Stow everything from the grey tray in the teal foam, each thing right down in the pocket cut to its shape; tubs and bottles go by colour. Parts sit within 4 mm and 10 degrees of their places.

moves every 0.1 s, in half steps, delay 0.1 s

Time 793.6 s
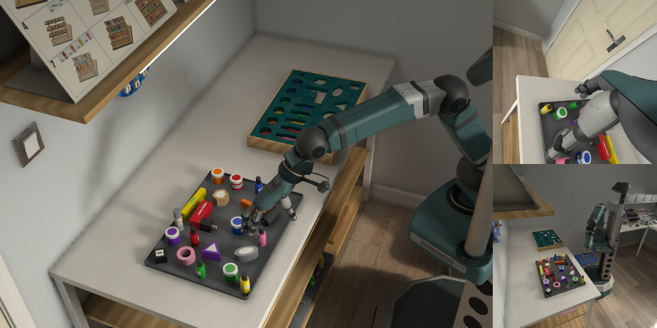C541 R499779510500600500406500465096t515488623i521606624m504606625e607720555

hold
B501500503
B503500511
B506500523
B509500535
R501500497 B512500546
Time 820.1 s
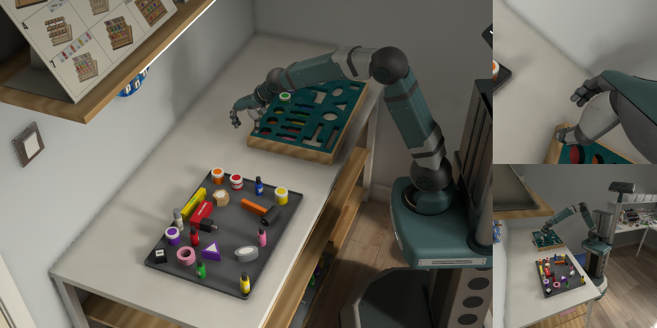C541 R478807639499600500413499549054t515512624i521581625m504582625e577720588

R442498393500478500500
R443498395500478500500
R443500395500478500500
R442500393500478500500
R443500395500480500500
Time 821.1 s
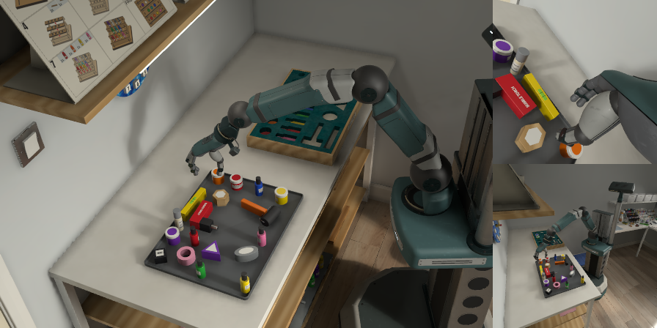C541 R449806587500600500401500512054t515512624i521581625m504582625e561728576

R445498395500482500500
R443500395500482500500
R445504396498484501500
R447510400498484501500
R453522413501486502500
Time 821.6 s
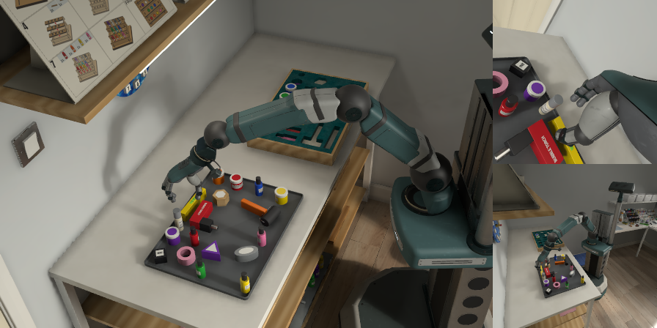C541 R435807561501600500400501497054t515512624i521581625m504582625e549738567

R461540429501488502500
R476546451
R489544476498498501500
R497528492
R501514497
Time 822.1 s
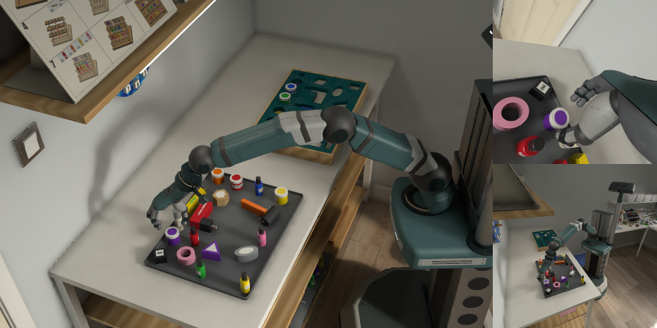C541 R428816548500600500400500490054t515512624i521581625m504582625e542746563

hold
R500500500
Rt500502500i500499500m500499500
R500508500t500504500i500498500
R500520500t501508500i500496500m500498500
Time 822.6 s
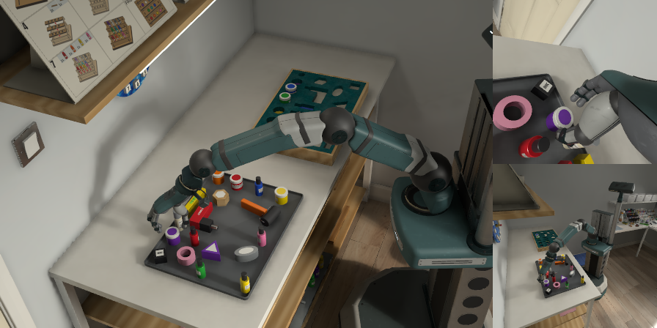C541 R428818548500600500400500490053t515513624i521581625m504581625e542747563

R500532500t500505500i500495500m500495500
R500534500t500504500i500495500
R501524502t500503500i500495500m500496500
Rt500503500i500495500m500496500
Rt500503500i500495500m500496500
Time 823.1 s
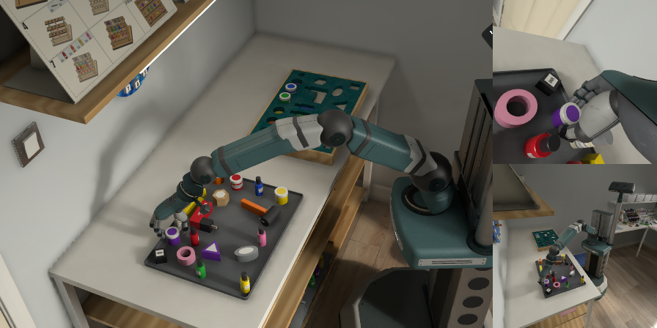C541 R428824548500600500400500490040t515520624i521574626m504576625e541748563

R500500500t500503500i500495500m500496500
Rt500499500i500499500m500496500
Rm500496501
Rm500496501
Rt500502500i500498500m500501500
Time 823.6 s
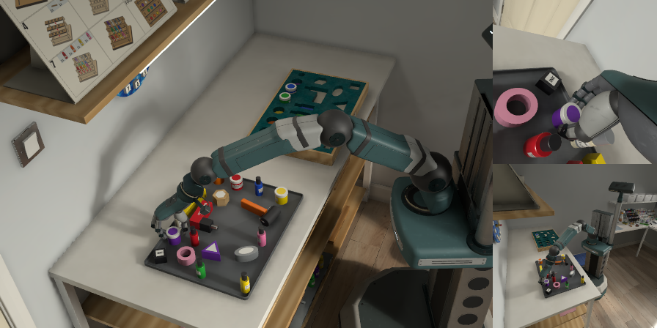C541 R428824548500600500400500490037t515519624i521572626m504570626e541748563

Rt500507499i500495499m500500499
R500490500t500509499i500494499m500499499
R500472500t500506499i500496499
R500444500t501507499i500495499
R501418502m500498499
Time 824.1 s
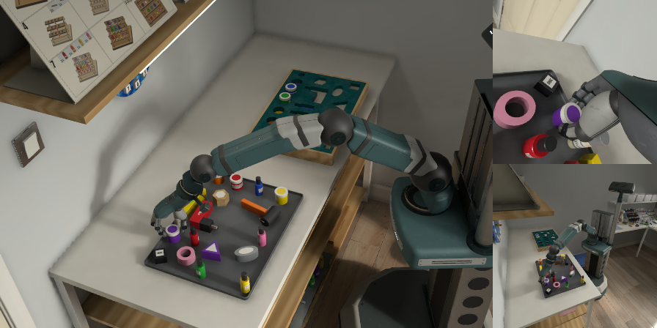C541 R428819548500600500400500490034t515521624i521570625m504570625e542747563

R507406514500502500500
R519406536500504500500
R533420562500508500500t500508499i499495499
R545442584500512500500t500509499i499494499
R552466596500516500500
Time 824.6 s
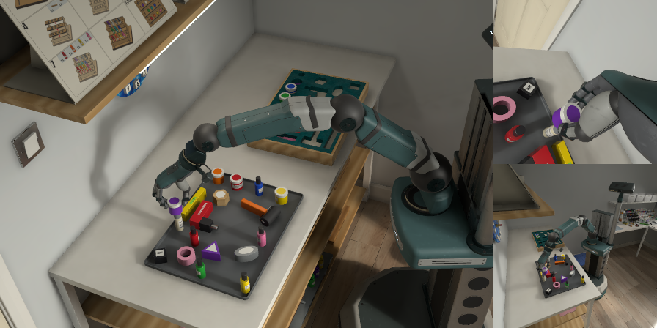C541 R434798559500600500400500496034t515521624i521570625m504570625e551736568

R557480603500518500500t501510498i500493498m500497499
R557490605499518498500
R556496607499518498500
R554502608500518500500
R556504607500520500500
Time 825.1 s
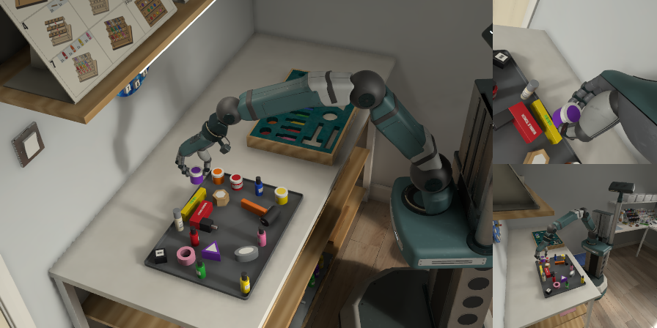C541 R448796585499600500401499512033t515521624i521570625m504570625e564726576

R556504607500520500500
R556504607501520497500
R556504607501520497500
R557504609500522500500
R559502608500522500500
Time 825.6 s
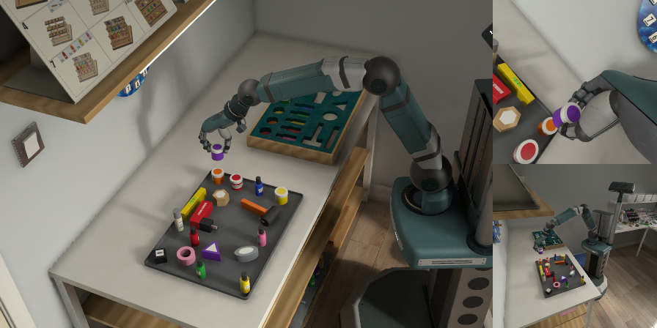C541 R463797612499600499405500530033t515521624i521570625m504570625e573721582

R559502608500522500500
R556504607499522498500
R557504609500522500500
R559504608502522499500
R559502608502522499500
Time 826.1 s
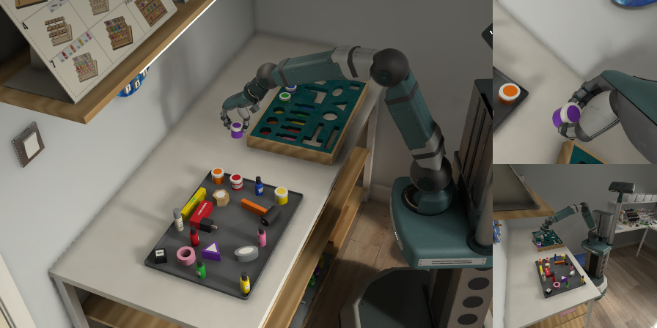C541 R477798638499600499413500549033t515521624i521570625m504570625e579719588

R559504608500522500500
R559504608500522500500
R558504607500522500500
R559502608500522500500
R559504608500522500500
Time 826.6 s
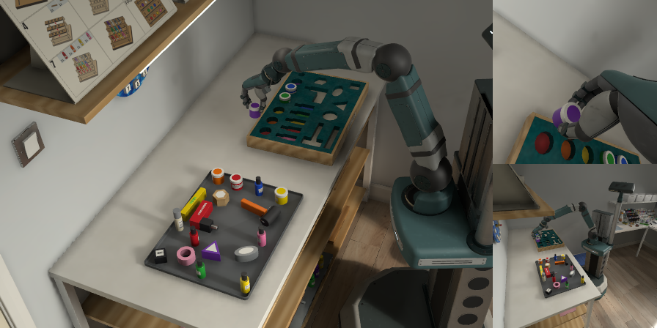C541 R491799665499600499424500565033t515521624i521570625m504570625e581721595

R561504608500522500500
R560504606500520500500
R560504606500520500500
R560504606502520499500
R560504606502520499500
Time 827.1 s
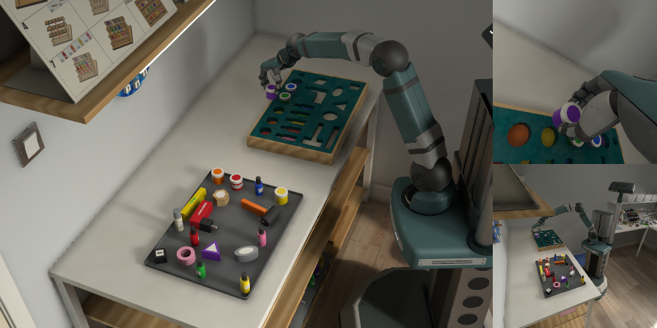C541 R506800692499600499438500578033t515521624i521570625m504570625e582725606

R560504606500518500500
R560504606500518500500
R559506604500518500500
R556510601503516501500
R550524590502514499500
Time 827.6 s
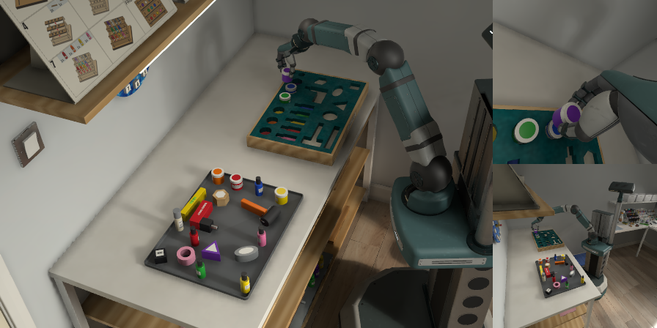C541 R520801718499600499451500587033t515522624i521570625m504570625e582734620

R543542576500512500500
R529548549
R515544524503504501500
R506530506
R503514501
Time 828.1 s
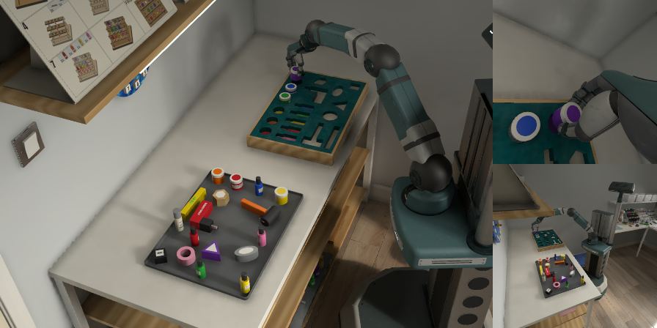C541 R526811730499600499457500590033t515522624i521570625m504570625e582741628

hold
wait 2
R502500499497498497500
R503504497493496492500
R501508497493494492500
R500510500t500510498m500498500
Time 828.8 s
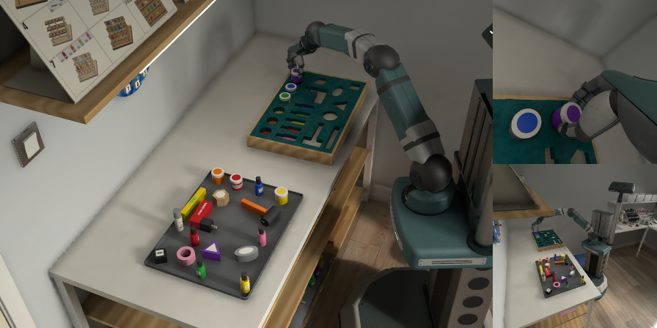C541 R527812729502600497455504589033t515521624i521570625m504570625e581743629

R500510500
R502510499
R500510500
R500510500
R500512500
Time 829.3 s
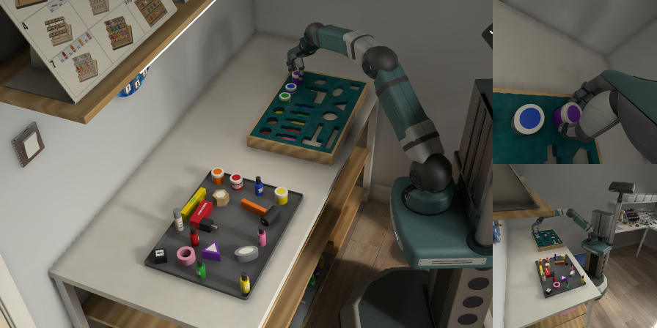C541 R527815729503600496454505589033t515522624i521570625m504570625e581744630

R500510500
R500510500
R500510500i499494499
R502508499t500504500i500497500m500499500
R500502500t500499500i500501500m500501500
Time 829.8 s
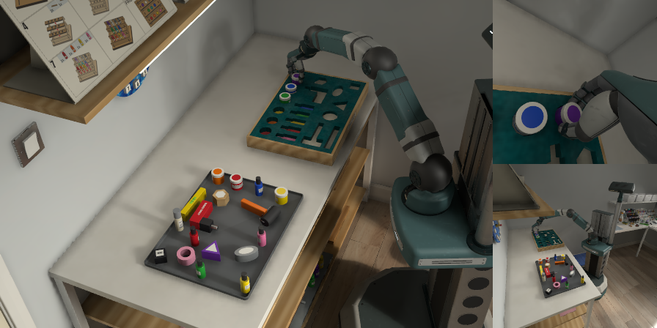C541 R527818729503600496454505589033t515522624i521570625m504570625e581744631

R500496500t500498500i500502500m500502500
Rt500496500i500504500m500505500
Rt500493500i500508500m500508500
Rt500495500
Ri500504500
